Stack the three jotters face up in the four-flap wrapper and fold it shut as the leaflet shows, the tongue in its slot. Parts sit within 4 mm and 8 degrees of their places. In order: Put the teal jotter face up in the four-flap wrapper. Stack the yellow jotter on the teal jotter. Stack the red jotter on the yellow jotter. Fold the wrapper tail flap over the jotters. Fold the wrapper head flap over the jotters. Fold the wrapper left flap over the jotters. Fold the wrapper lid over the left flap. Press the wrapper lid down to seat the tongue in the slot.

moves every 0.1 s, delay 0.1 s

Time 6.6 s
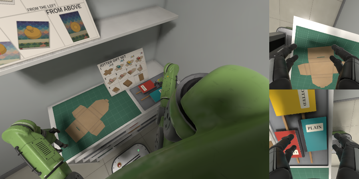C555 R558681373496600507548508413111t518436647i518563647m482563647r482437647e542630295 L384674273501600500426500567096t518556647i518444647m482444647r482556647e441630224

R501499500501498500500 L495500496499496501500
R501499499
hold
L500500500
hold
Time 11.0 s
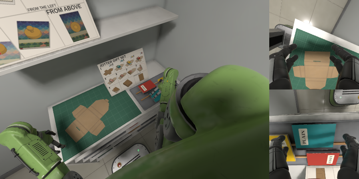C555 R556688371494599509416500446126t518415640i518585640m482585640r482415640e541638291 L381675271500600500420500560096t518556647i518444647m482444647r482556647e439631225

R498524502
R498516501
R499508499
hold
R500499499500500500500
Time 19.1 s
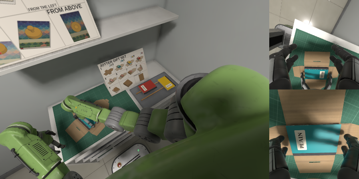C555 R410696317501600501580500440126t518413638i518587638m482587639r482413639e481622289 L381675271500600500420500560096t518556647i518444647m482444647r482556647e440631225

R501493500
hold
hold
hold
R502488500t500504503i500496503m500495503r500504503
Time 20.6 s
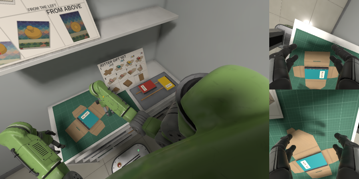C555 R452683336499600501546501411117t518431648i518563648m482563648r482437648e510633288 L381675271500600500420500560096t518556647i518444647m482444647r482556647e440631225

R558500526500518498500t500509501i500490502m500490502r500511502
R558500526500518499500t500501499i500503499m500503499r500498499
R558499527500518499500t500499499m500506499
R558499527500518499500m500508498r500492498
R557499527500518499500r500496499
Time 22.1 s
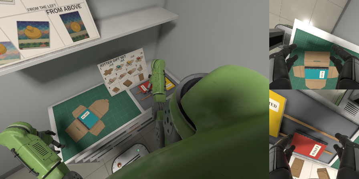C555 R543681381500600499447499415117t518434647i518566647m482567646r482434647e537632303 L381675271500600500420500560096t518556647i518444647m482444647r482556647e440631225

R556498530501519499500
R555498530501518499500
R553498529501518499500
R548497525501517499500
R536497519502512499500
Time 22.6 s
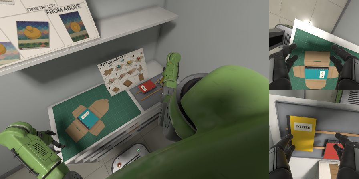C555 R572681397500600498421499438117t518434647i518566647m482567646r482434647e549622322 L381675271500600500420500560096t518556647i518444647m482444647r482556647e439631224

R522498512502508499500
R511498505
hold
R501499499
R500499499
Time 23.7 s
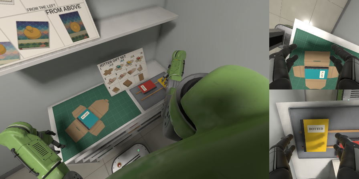C555 R581680402500600500416500446117t518434647i518566647m482567646r482434647e555616328 L381675271500600499420500560096t518556647i518444647m482444647r482556647e439631224

hold
hold
R500499499500501500500
R500500499
R497506502500500500500
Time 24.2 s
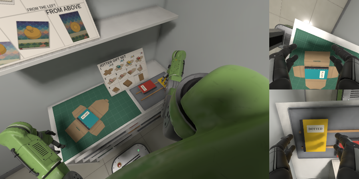C555 R580680401500600500415500447117t518434647i518566647m482567646r482434647e555616328 L381675271500600499420500560096t518556647i518444647m482444647r482556647e439631225

R494514506
R493522508
R493527508
R495524504
R498517501
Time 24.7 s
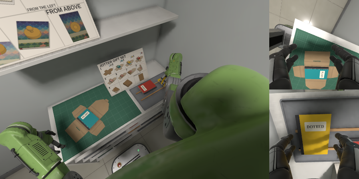C555 R578690405500600499415500447117t518434647i518566647m482567646r482434647e555613333 L381675271500600500420500560096t518556647i518444647m482444647r482556647e439631225

R499508499
R500501498
hold
hold
R499499499t500503500i500498500m500497500r500502500
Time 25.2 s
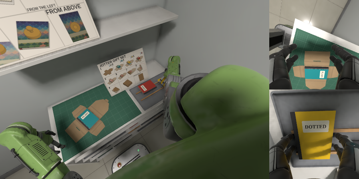C555 R577695405500600500415500447117t518434647i518566647m482567646r482434647e555612334 L381675271500600500420500560096t518556647i518444647m482444647r482556647e439631224

Rt500508500i500492500m500492500r500508500
Rt500506500i500498500m500498500r500502500
Rt500506501i500490502m500490502r500510502
Rt500512501i500480502m500480502r500520502
Rt500518501i500471501m500471501r500529501
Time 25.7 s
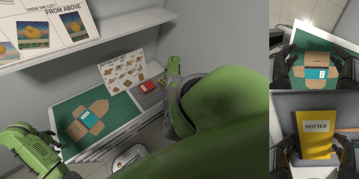C555 R577695406500600500415500447104t518441647i518561647m482561647r482439647e555612334 L381675271500600499420500560096t518556647i518444647m482444647r482556647e439631224

hold
hold
hold
hold
R500497498
R500488498
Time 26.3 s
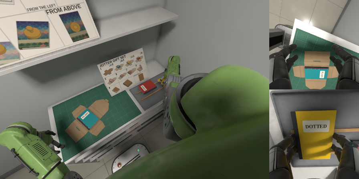C555 R577695406500600500415500447099t518442648i518558648m482558647r482442648e555612334 L381675271500600499420500560096t518556647i518444647m482444647r482556647e439631224

R499477498500499501500
R489469491500492500500
R477466483500485500500
R462478473500476500500
R451491467499468500500
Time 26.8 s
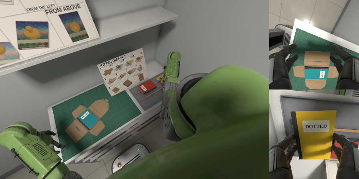C555 R570682401500600501425501434099t518442648i518558648m482558647r482442648e551618327 L381675271500600499420500560096t518556647i518444647m482444647r482556647e439631224

R447500463499465500500
R447501463499464500500
R446502463499464501500
R446501464499465501500
R446501465499465500500
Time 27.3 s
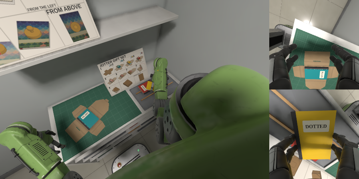C555 R542682382500600501481501402099t518442648i518558648m482558647r482442648e538630307 L381675271500600499420500560096t518556647i518444647m482444647r482556647e440631225

R446501465499465500500
R445501465498465501500
R444501466499465501500
R444501467499465500500
R444501468499465500500
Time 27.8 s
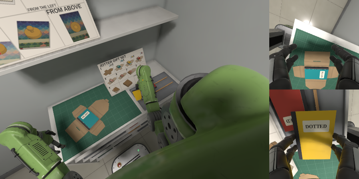C555 R512682364500600501545500410099t518442648i518558648m482558647r482442648e531634291 L381675271500600499420500560096t518556647i518444647m482444647r482556647e440631225

R444501468499466501500
R444501468499466501500
R444501469500466501500
R443501470500466501500
R443501470499466501500
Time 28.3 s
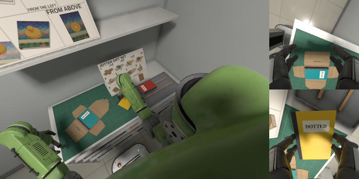C555 R482683348501600501589499455099t518442648i518558648m482558647r482442648e525633285 L381675271500600499420500560096t518556647i518444647m482444647r482556647e440631225

R443501471499466501500
R442500472499466501500
R442500472500467501500
R442500472500467501500
R442501473500467501500
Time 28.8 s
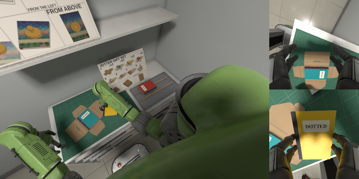C555 R453683334501600500599499510099t518442648i518558648m482558647r482442648e513631287 L381675271500600499420500560096t518556647i518444647m482444647r482556647e440631225

R441500473499467502500
R442500473499467502500
R445501475500469502500
R449502477500471502500
R463506482500479502500
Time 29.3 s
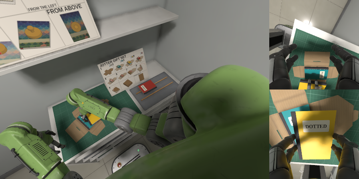C555 R420685319501600500572499569099t518442648i518558648m482558647r482442648e492623289 L381675271500600499420500560096t518556647i518444647m482444647r482556647e440631225

R479509489500488502500
R492508495500494501500
hold
R501500500
hold
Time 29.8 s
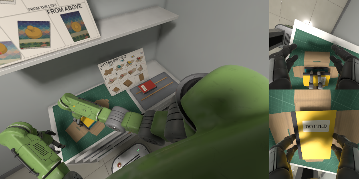C555 R411688315501600500560500580099t518442648i518558648m482558647r482442648e483619288 L381675271500600500420500560096t518556647i518444647m482444647r482556647e440631225

R501499500500500501500
hold
R501500499
R501507499500500501500
R501514500501500502500
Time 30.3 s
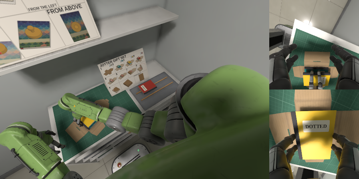C555 R411689315500600500560500580099t518442648i518558648m482558647r482442648e483619288 L381675271500600500420500560096t518556647i518444647m482444647r482556647e440631225

R501515500
R500512500
R501506499
hold
hold
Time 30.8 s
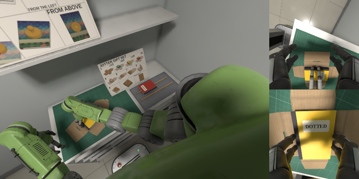C555 R411696315499600500560500580099t518442648i518558648m482558647r482442648e483621288 L381675271500600500420500560096t518556647i518444647m482444647r482556647e440631225

R501499500
R501499500
Rt500513501i500480501m500479501r500520501
Rt500505501i500492501m500492501r500508501
Rt500499500i500501500m500501500r500499500
Rt500499500i500501500m500501500r500499500
Rt500499500i500502500m500502500r500499500
Rt500498500i500502500m500502500r500498500
Rt500495500i500504500m500504500r500495500
Rt500495500i500504500m500504500r500495500
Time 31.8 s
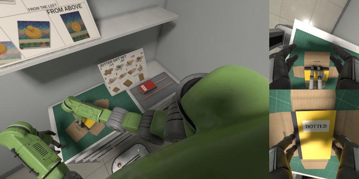C555 R410695315498600501560500580105t518440648i518561648m482561647r482440648e483621288 L381675271500600500420500560096t518556647i518444647m482444647r482556647e440631225

Rt500497499i500503499r500497499
Rm500502499
R502498500
R502489500i500501500
R503478500500501500500
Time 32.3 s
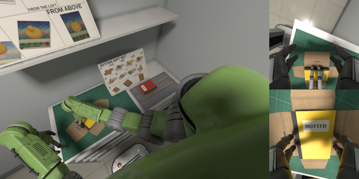C555 R411695316499600501560500580114t518435647i518565647m482565647r482435647e483621288 L381675271500600500420500560096t518556647i518444647m482444647r482556647e440631225

R512470505500505500500
R524468512500510500500
R539478520499516500500
R551491527499521499500
R556498530499523499500
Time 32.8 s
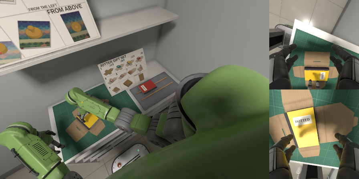C555 R423682322497600501573502568115t518435647i518565647m482565646r482435647e492623289 L381675271500600500420500560096t518556647i518444647m482444647r482556647e440631225

R557499530500523499500
R556499530500523499500
R556499531500524499500
R556500531500524499500
R556500531500524499500
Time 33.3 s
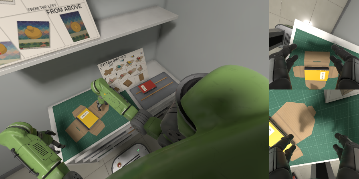C555 R452681339497600501595502530115t518435647i518565647m482565646r482435647e511629288 L381675271500600500420500560096t518556647i518444647m482444647r482556647e440631225

R555499532500524499500
R554499533500524499500
R554499534500524499500
R554499534500525499500
R554499534500525499500
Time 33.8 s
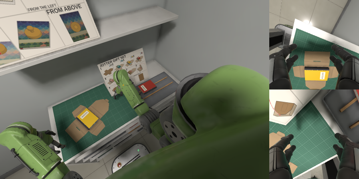C555 R481680357497600501599503485115t518435647i518565647m482565646r482435647e522631290 L381675271500600500420500560096t518556647i518444647m482444647r482556647e440631225

R553499535501524499500
R553499535501524499500
R553499535501525500500
R552499536501525500500
R551499536500524499500
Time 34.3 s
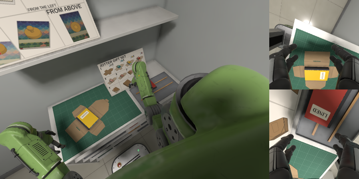C555 R510680376498600502582503443115t518435647i518565647m482565646r482435647e528630298 L381675271500600500420500560096t518556647i518444647m482444647r482556647e440631225

R549498535500523499500
R546498533501522499500
R535498525501517499500
R523498515501511499500
R512499507501506499500
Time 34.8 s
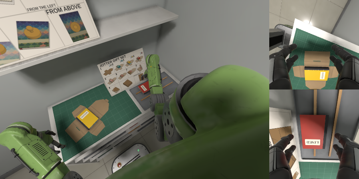C555 R532680392499600502555502417115t518435647i518565647m482565646r482435647e534625313 L381675271500600500420500560096t518556647i518444647m482444647r482556647e440631224

R504499502
hold
R500499499501500500500
R500499499
hold
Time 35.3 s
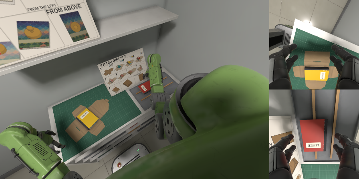C555 R534680394500600503552503415115t518435647i518565647m482565646r482435647e535625315 L381675271500600500420500560096t518556647i518444647m482444647r482556647e440631225

R500500499
R498507497499499500500
R495516496
R493524496498499500500
R493528496498499500500
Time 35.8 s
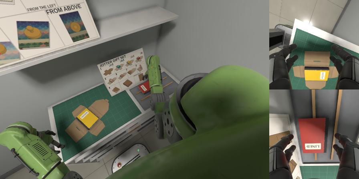C555 R533685393500600502553501415115t518435647i518565647m482565646r482435647e535626315 L381675271500600500420500560096t518556647i518444647m482444647r482556647e440631225

R496525496
R499518498
R500509498
R501502498
hold
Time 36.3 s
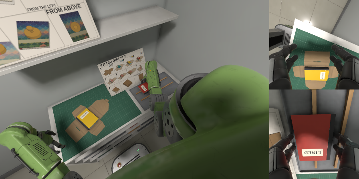C555 R531695392500600500554500416115t518435647i518565647m482565646r482435647e534628315 L381675271500600499420500560096t518556647i518444647m482444647r482556647e440631224

R500499499
Rt500503500i500499500m500497500r500502500
Rt500505500i500493500m500494500r500505500
Rt500505500i500490500
Ri500496500m500495500r500505500
Rt500502500i500501500m500495500r500505500
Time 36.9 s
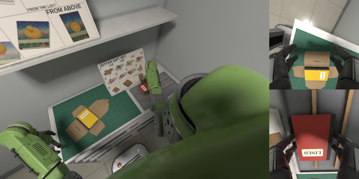C555 R531695392500600500554500416104t518439647i518560647m482560646r482439647e534628315 L381675271500600499420500560096t518556647i518444647m482444647r482556647e440631225

Rt500500501i500496501m500495501r500504501
Rt500507502i500484501m500485502r500514502
Rt500515502i500473500m500474501r500525501
Rt500518501i500471499m500471500r500530500
Ri500473500
Rm500473500r500530500
hold
R500498499
R500489499
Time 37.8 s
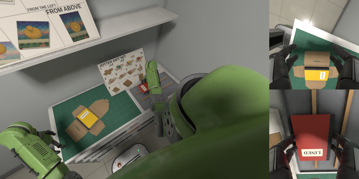C555 R531695392500600500554500416099t518441647i518556647m482557647r482441647e534628315 L381675271500600499420500560096t518556647i518444647m482444647r482556647e440631225

R499478498
R492469492500502500500
R481466483500506500500
R467477473500511499500
R456492464499514499500
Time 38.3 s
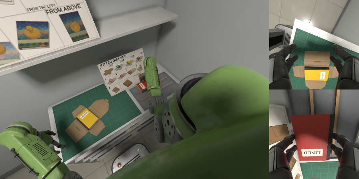C555 R526682387500600501548501412099t518441647i518556647m482557647r482441647e532627311 L381675271500600499420500560096t518556647i518444647m482444647r482556647e439631224

R451500461499515500500
R451501461499515501500
R451501461499515501500
R450501462499516500500
R449502463499516500500
